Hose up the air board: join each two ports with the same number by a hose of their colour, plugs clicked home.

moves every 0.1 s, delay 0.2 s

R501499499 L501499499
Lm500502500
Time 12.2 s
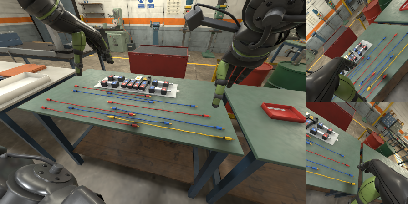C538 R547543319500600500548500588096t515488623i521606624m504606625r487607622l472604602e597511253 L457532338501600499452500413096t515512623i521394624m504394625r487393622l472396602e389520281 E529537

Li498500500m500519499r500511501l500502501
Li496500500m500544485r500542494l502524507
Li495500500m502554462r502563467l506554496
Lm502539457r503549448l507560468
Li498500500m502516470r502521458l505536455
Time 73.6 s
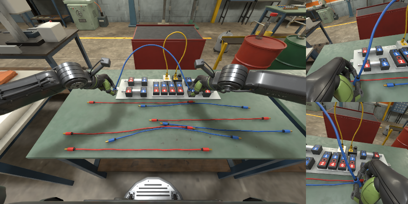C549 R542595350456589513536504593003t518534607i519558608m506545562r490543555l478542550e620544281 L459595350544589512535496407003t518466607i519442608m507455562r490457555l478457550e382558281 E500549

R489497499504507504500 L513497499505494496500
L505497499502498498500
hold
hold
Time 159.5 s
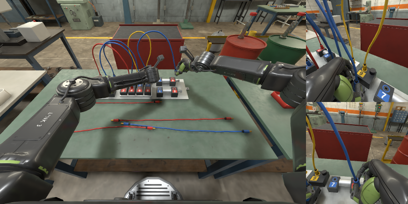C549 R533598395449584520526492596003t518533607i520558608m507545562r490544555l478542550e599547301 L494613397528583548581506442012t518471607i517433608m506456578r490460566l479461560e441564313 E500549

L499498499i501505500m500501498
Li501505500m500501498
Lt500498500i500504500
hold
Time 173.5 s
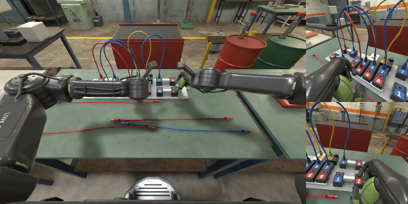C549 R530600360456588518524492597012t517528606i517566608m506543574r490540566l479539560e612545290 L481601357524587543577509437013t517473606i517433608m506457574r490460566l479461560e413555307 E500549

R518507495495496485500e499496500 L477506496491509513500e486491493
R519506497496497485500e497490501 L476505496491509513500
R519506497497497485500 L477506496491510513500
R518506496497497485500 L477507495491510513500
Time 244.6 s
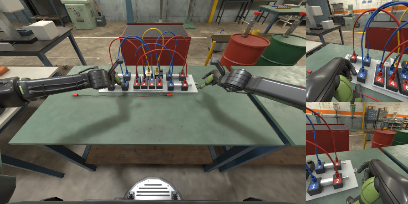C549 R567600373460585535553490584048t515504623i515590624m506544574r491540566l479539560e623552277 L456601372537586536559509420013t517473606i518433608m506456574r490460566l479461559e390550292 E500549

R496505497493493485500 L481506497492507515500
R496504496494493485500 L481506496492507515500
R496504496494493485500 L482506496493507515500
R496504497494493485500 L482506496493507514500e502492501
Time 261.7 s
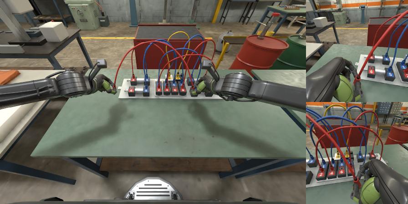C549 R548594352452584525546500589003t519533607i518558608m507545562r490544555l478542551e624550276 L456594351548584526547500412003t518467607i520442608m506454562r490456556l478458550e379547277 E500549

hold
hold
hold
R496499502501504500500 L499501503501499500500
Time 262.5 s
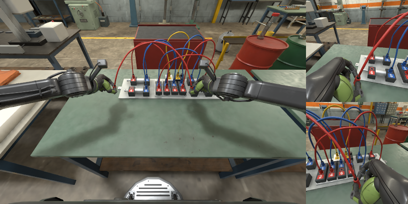C549 R544595354455583533556498583003t519533607i519558608m507545562r490544555l478542551e620550282 L455595355547584528549501413003t519467607i520442608m506454562r490456556l478458551e380548279 E500549

R481504512505517501500 L497505516502496500500t500490495
R480504514504517501500 L499505518503495500500i502508496
R481508518504516501500 L502508521503496501500
R486513527503511500500 L509513527
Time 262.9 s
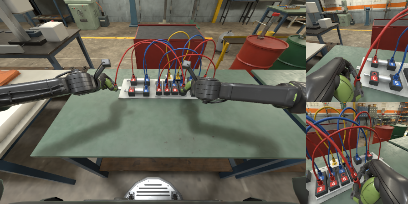C549 R536597361463580548575495566003t519533607i518558608m507545562r490544555l478542551e606552296 L454598363545583533555504416003t519467607i518442608m506454562r489457556l478458551e383549283 E500549

R492519534502506500500 L515517531501498500500e523506526
R498519534r500500501 L518518529i501509495
R501518529t500512494i502490494 L518517523t501488493i501511494
R502515524t501514493i503488493 L518515518t501486492i501512493
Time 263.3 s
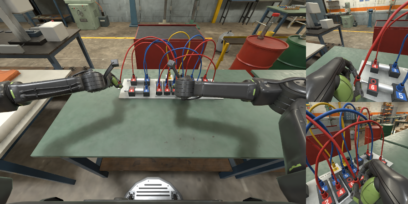C549 R532605375469578555582493556003t519533607i518558608m507545562r490544555l478542551e595557304 L460606375543583536557505418003t519467607i519442608m506454562r489457556l478458551e392552293 E500549

R502512521t501515492i503486492 L518513515t502484491i503514492
R503509518t502516491i501485490 L517509512t501488493i502510494r500499499
R502506515t503518489i498484488 L515505510t500491495i501508496
R502502511t503517490i503485490r500500499 L512502507i502508496
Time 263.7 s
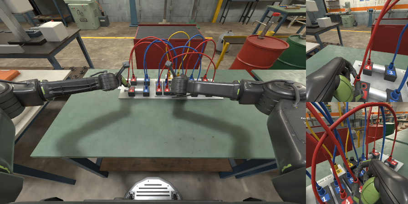C549 R532611385469578554582493557003t518534607i519558608m507545562r490544556l478542551e591561306 L467612383543583536557506418003t519467607i518442608m506454562r489457556l478458551e401557299 E500549

R501501507t501512493i502489494l501500499 L509500504e511499507
R501499503t500509495i501492496 L505499501
hold
hold
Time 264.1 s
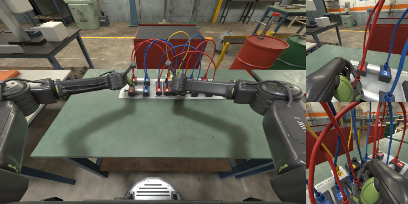C549 R533612389469578555582493557003t519533607i518558608m507545562r490543555l478542550e589561306 L471613385543583536557506418003t519467607i519442608m506454562r489456555l478458551e405557302 E500549

Rt500510495i502491496l500500501
R500499499
hold
L500498499
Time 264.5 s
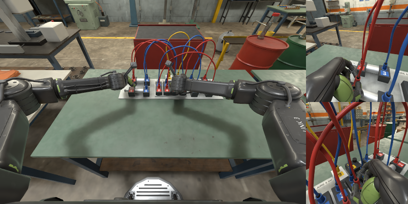C549 R533612389469578555582493557003t518533607i519558608m507545562r490543555l478542551e589561306 L471613385543583536557506418003t519467607i519442608m506454562r489456555l478458551e405557302 E500549

L500499499
R501501497 L499502499
R502503495 L498507498
R502504495 L497509498
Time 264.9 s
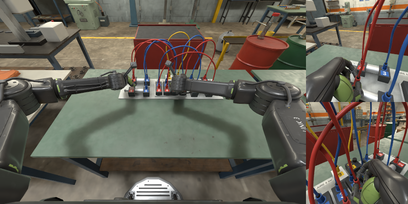C549 R533612389469578555582493557003t518533607i519558608m507545562r490543555l478542551e589562306 L471613386543583536557506418003t519467607i519442608m506454562r489456555l478458551e405558302 E500549

R501505497 L497507498
R501506498 L497504498
R501507497 L496502497
R502505497 L495501497
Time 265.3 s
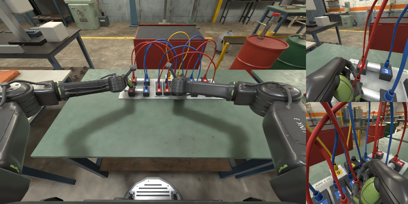C549 R533615388469578555582493557003t518533607i519558608m507545562r490543555l478542551e590563306 L470617385543582536557506418003t519467607i519442608m506454562r489456555l478458551e404560302 E500549

R503503498t500511494i501490494 L495501497t500490495i501509495
R504502497t500513493i501488493 Lt500488494i501511494
R505503496t500515492i502487492 L498501499t500486493i502512493
Rt500516491i503485491 Lt500485491i503513492
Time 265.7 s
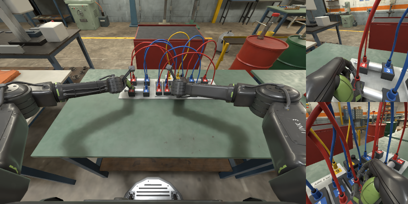C549 R534616387469577555582493557003t519533607i518558608m507545562r490543555l478542551e590563306 L468617385544582536557506418003t520467607i519442608m506454562r489456555l478458551e403560301 E500549

Rt500518490i503484490 Lt499483490i500515490
Rt501519489i501484489 Lt500482490
hold
hold
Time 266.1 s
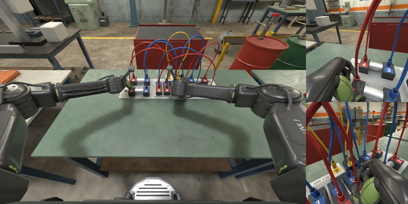C549 R534616387469577555582493557003t519533607i520557608m507545562r490543555l478542551e591564306 L468617385544582536557506418003t520467607i519443608m506454562r489456555l478458551e403560301 E500549

hold
R503505498t501522487i503481487m500500501 L500501500t501479487i503518488r500501500
R503507498499501500500t502526482i504477482 L501502499t502475483i504522484
R503510498t503527482i505476482 L501504499499500501500t502474482i505523483l501500500
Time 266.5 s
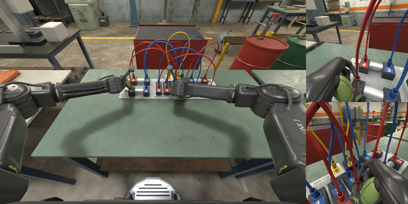C549 R534616387469577555582493557003t519533607i520557608m507545562r490543555l478542551e591564306 L468617385544582536557506418003t519467607i520443608m506454562r489456555l478458551e403560301 E500549

R503510499t502527481 L502506499t502473481
R503509498 L502508498
L501509498
L501506499
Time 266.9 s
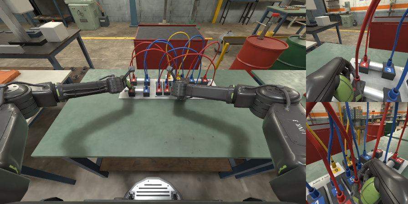C549 R535618387469577555582493557003t519533607i519557608m507545563r490543555l478542551e591564306 L468618385543583536557506418003t520467607i518443608m506454562r490457556l478458551e404560302 E500549

hold
hold
R502505498499500500500t502525483i505478484r500499501 L502504499t500485492i503513493
R501503498t500515491i503489492m500499505r500498504l501498503 L502502499t500501500i500501500
